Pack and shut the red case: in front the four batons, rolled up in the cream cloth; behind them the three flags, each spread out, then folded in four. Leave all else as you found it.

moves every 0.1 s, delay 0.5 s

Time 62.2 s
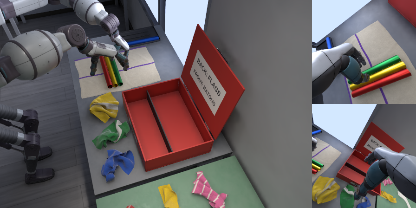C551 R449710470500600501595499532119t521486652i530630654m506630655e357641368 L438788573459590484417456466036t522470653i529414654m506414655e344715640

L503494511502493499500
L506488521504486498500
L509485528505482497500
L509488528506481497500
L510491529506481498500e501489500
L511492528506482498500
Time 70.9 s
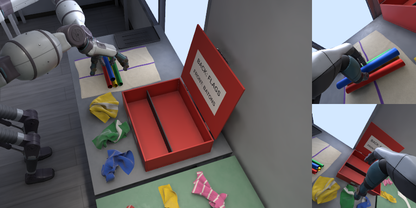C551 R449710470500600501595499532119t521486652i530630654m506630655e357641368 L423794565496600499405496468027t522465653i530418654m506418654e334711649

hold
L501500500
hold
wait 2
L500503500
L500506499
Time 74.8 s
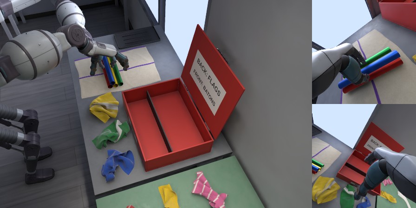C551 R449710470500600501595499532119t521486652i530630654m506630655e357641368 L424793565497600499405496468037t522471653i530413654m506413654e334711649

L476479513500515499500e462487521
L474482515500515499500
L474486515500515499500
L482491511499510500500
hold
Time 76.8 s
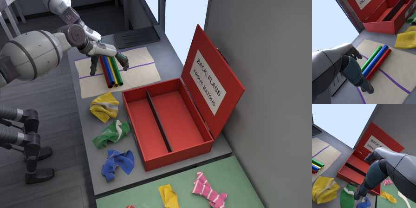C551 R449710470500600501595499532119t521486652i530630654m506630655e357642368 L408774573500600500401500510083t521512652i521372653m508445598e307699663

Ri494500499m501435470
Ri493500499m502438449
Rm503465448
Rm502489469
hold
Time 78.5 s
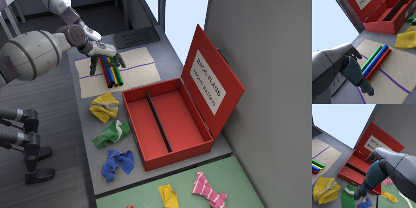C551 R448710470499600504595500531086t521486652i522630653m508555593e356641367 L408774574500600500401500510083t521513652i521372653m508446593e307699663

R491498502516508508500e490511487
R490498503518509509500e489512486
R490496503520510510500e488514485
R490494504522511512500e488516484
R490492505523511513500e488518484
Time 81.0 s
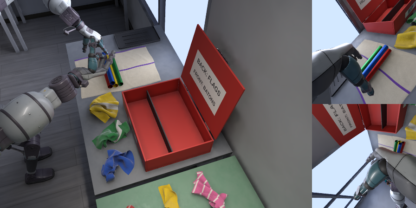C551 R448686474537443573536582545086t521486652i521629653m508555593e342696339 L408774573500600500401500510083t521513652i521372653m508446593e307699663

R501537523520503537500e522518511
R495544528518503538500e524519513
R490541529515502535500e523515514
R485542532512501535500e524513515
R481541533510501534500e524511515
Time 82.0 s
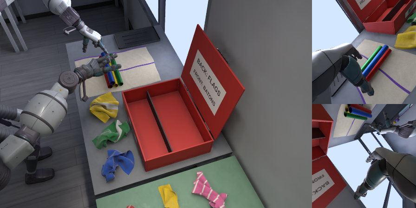C551 R453721491595496529473529592086t521486652i521629653m508555593e363718350 L408774574500600500401500510083t521513652i521372653m508446593e307699663

R462530523499499527500e520496516
R462527519497500525500e519496515
R462524516495500523500e519495515
R463522513495500521500e517494515
R464520511494500520500e517494515
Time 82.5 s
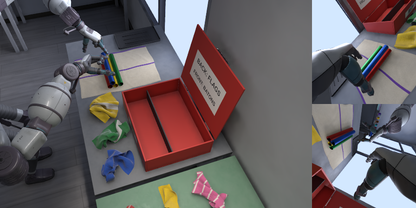C551 R437742507586543529466505594086t521486652i521629653m508555593e375720359 L408774574500600500401500510083t521513652i521372653m508446593e307699663

R466517507494500518500e514494513
R469515505494500516500e513494513
R472513503494500514500e511493511
R475511502494500512500e511493512
R478508501494500510500e509495508
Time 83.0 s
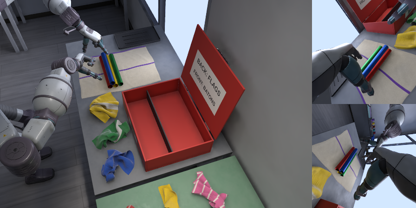C551 R417756515562574526466496594086t521486652i521629653m508555593e383717366 L408774574500600500401500510083t521513652i521372653m508446593e307699663

R481507499495500509500e507495509
R485505500496500507500e506495506
R489505499497500506500
R492503499498500504500
hold
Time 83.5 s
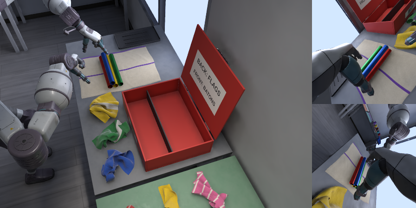C551 R402764517542589517467498594086t521486652i521629653m508555593e389714372 L408774574500600500401500510083t521513652i521372653m508446593e307700663

R498500500499500501500
hold
hold
hold
hold
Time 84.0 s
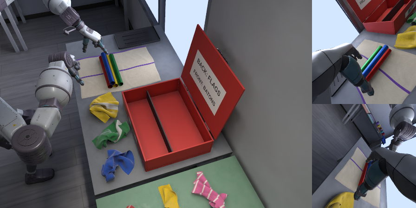C551 R395766516533594512467499595086t521486652i521629653m508555593e391713374 L408774574500600500401500510083t521513652i521372653m508446593e307699663

R499504501t500503501i500490502 L493500502502505499500t500493501i500504501
R498509502t500507501i500486502 L487500505503510498500t500489501i500507501
R498512502t500509501i500485501 L483501507503512497500t500487501i500509501
R498511502t500510500i500488500 L483501507503512497500t500489500i500507499
R498511502t500510500i500490500 L482501505503513498500t500489500i500504498
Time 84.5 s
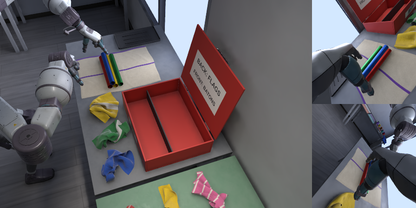C551 R395766517532594511467500595086t521486652i521629653m508555593e391713374 L408774574500600500401500510083t521513652i521372653m508446593e307699663

R498511502t500511500i500490500 L483501505503513498500t500489500e478497506
R498511501t500511500i500490500 L483502506503513498500t500489500i500503499e477497506
R498511501t500511500i500489500 L483503506503512498500t500489500i500507500e480498504
R498511502t500511500i500489500e501504501 L483503506503512498500t500490500i500510500
R498511502t500511500i501489500e501503501 L483504505503513498500t500491500i500511500
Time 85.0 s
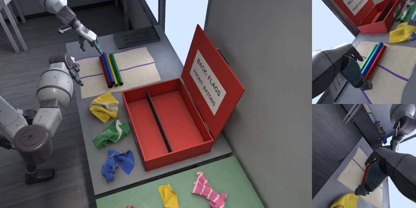C551 R394771517532594511467500595062t522499653i522608654m508555593e391716375 L400774576505600505405503530058t521496653i521388656m508446593e297700666

R499510501t500511500i500495500e501501503 L484503505503513498500t500491500i500510500
R498513500t500510500i501496500 L483506505503512498500t500492500i500510500
R499511501t500510500i500497500 L484505505503512498500t500493500i501511500
R499511501t500503499i501493499m500500499 L483506504503513498500t500498500i500505500
R499511502t500499500i499500500m500500501 L484507504503513498500t500498500i500505500
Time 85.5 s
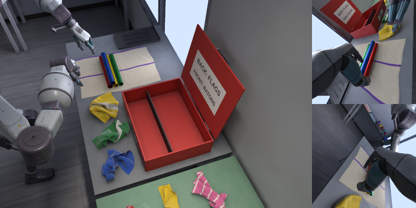C551 R393776518532594511467500595036t522517653i522592655m508554593e392718376 L392775579511599509414505550037t521479653i522399655m508446593e286699669

R499511501t500500501i500500501m500500501 L484508504503513498500t500498499i500504499
R499511501t500503500i500498500 L485509504503512498500t501489498i502513498m500500497
R499511501t501516497i502484497m500500497 L484510504503512498500t500499500i500502500m500499500
R499512501t500502500i499500500m500501500 L485510504503512498500t501494499i501505499m500500499
R499512501i499505501m500500501 L486511504503513498500t499505501i499495501m500500502
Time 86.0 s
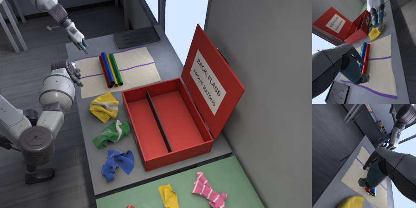C551 R393782519532594511467500595023t521527653i523585654m508554592e392721377 L384778581518598512427505568022t521471653i522410655m508446593e276700670

R499511501 L487512503503513498500t500504501
R499511501 L488513503503513498500
R499511500 L489514503503512498500
R499511500 L490515502503512498500t500501500e496500500
R500511500 L491516502503512498500
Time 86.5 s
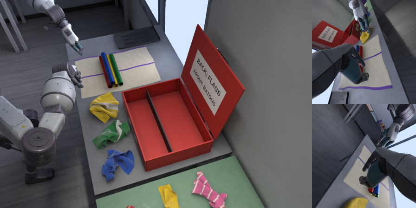C551 R392788519532594511467500595017t522532653i523583655m508555592e392724377 L377783584525596513443504582013t522465652i523418654m508446592e268702671

R500511500 L492515502503510499500
R499513500 L493517502501506500500
R499511500 L495516501
R500511500 L496517501
R500511500 L496517500
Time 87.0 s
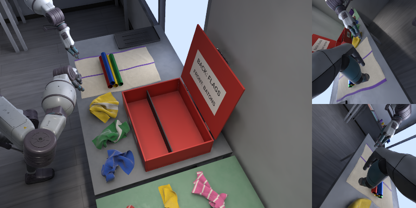C551 R392794520532594511467500595020t521530653i522586655m508554593e392726378 L372789585532594512463501593019t521470653i522414655m508446593e264703671

R500512500 L498518500
R500511501 L499517500
L499511501
R500502500
L500500500
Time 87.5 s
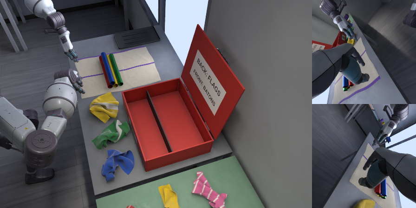C551 R391800519532594511467500595020t521530653i522586655m508554593e391730378 L369798585532594511467500595019t521470653i522414655m508446593e264706671

hold
hold
R499504499501500500500 L498503500
R498507499502500500500 L496506501499500499500
R497508498502501500500 L494508501498500499500
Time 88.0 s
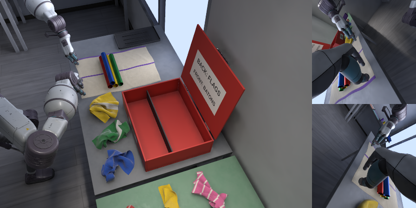C551 R392803520532594511467500595020t521530653i522586655m508554593e391731379 L369803586532594511467500595019t521470653i522414655m508446593e265707671

R497507498502501501500 L494508501498500499500
R498506498502500501500 L497507501
R500506499 L499506500
R501504500 L500504500
R500504500e502499502 L500505500
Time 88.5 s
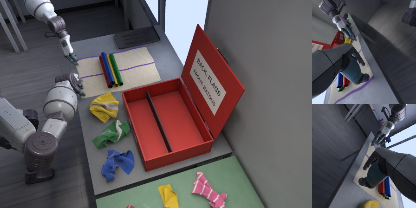C551 R391805519532594513468498595020t521530653i522586655m508554593e390732378 L367805586533594510467502594019t521470653i522414655m508446593e264708671

R500503500 Le504498500
hold
Rt501500500 Lt502500500
hold
R501502501500500500500
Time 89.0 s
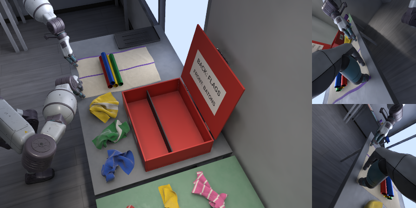C551 R390807519531594514468496595020t521530653i522586655m508554593e389733377 L366806586533594509467502594020t520470653i522414655m508446593e263709671

hold
Lt503500500
Rt501504500i501497500 L501504500t501497500i500503500
R500502502t501507499i501493499m500500499 L501503498t502495499i501505499m500500499
R499502504t502515497i502486497m500499496 L502502497t502483496i502516496m500500497
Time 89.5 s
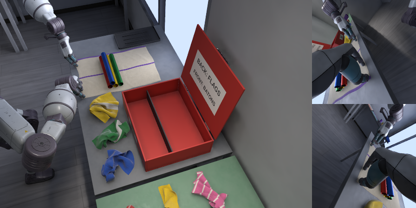C551 R390807519532594514468497595020t521530653i522586655m508554593e389733377 L366806586534594509467502594020t520470653i522414655m508446593e263708671

R499502505t502524493i503477493 L502502496t503473492i504526492m500501496
R499502505t502521494i503481494m500500496 L502502496t503474492i504524492m500500496
R498501504t502518494i503484494m500500496 L502500495t502483495i503515495m500500496
R498500504t501508498i501493498m500500496 L502499495t501493499i501506499m500500496
R498499504t499488505i498512505m500500505 L501500495t499514505i497487505m500500505
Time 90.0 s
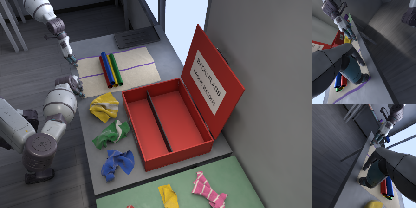C551 R390807519532594514468497595010t521536652i524578654m508554592e390733378 L367806585533594509467502594011t521465652i523420653m508446592e264708671

R499500504t499491504i498509504 L501500496t499510505i498491505
R499500504t499497503i499506503m500501506 L501501497t499505504i498493504m500499506
Rt500503501i500499501 Lt500497501i500499502
Ri500497501 Lt500493500i500502501
Rt500505500i500496500 L501503500t500493500i500503501
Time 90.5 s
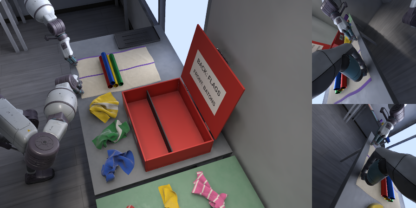C551 R389808522532594514468497595000t522549650i525567652m509554587e391735380 L368807583533594509467503594000t522451650i525433651m509447587e267709671

R501502500t501505500i501495500 Lt500495500i500504501
Rt500504500i501493500 Lt500495500i500505500
Rt500504500 Lt500495500i501506499
Rt500504500i501492498 Lt501494499i501504499
Rt500504499i501494498 Lt502485495i503515495m500500498
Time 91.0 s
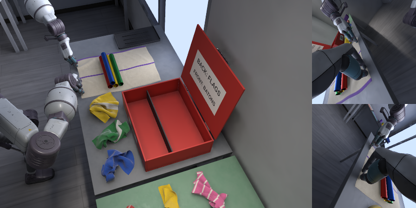C551 R389807523532594514468497595000t521547653i524572655m509554593e392735380 L368806581534594509468503595000t521453653i524431655m509446593e267709671

Rt502515495i503483494m500500497 Lt503474489i505526489m500501496
Rt503527489i505473488m500499496 Lt504468485i506533484
Rt504533485i506467484m500499496 Lm500500496
Rm500500496 Lm500500496
Rm500500496 Lm500500496
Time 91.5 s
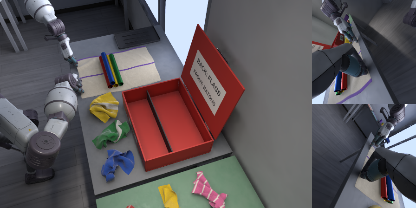C551 R389807523532594514468497595000t521551654i525566655m509554593e392735380 L368806581534594509468503595000t521449654i525434656m509445593e268709671

Rt505532486m500500496 Lm500500496
Rm500500496 Lm500500496
Rm500500496 Lm500500496
Rm500500496 Lm500500496
Rm500500497 Lm500499497
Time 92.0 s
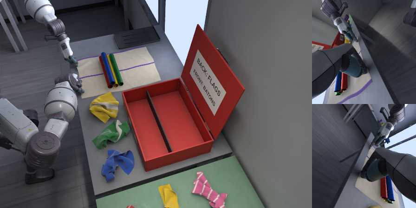C551 R389807523532594514468497595000t520552653i526564655m509554587e392735380 L368806581534594509468503595000t520447653i525435655m509446586e268709671

Rm500501498
Rm500501498 Lm500498499
Rm500502498 Lm500499499
Rm500501499
hold
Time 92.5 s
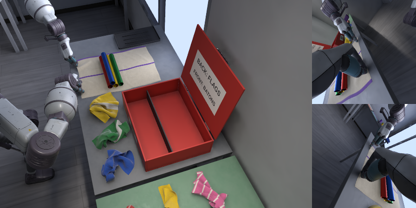C551 R389807523532594514468497595000t520552653i526564655m509554580e391735380 L368806581534594509468503595000t520447653i525435655m509445579e268709671

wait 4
R502498500498500505500t505530487i505470485 L502500502499500505500
R503495499495500509500t503512494i501491496m500499504 L504496502498500510500
R505492499494500511500t502485500i497516501m500498509 L506492501497500513500
R503492500495500511500t502472501i496530501m500500508 L506491499497501512500
R502494500497500508500i497525500m500499509 L504493499498500508500
R500497500t500480500i498517499m500500507 L501497499499500503500
Rm500499504 Lt503491497i502510497m500499497
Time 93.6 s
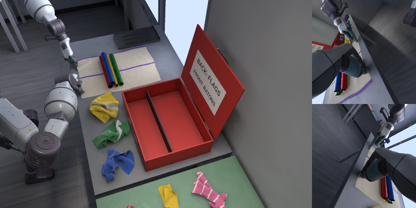C551 R389807523528595513468497595000t520552653i526564655m509556579e393733381 L368806582530595508467503594000t520447653i525435655m509444578e270707671

Rm500501502 Lt502495498i501506498
Lt501499498i500502499
Lt500502499i500498500m500501503
Lt500506500i500491502m500502507
Lt500523503i499473504m500505524
